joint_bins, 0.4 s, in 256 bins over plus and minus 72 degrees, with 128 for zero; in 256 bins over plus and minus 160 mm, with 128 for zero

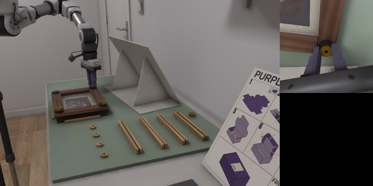R joints -50 103 108 133 93 68 -103, 576 -76 74, 0 1 -100, -35 94 1, 23. Torso joints 685. Base. Camera 409 -1378 456, 28 91 -32, 95 -30 -4

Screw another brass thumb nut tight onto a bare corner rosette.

128 130 129 128 128 126 213 36 128 128 128 128
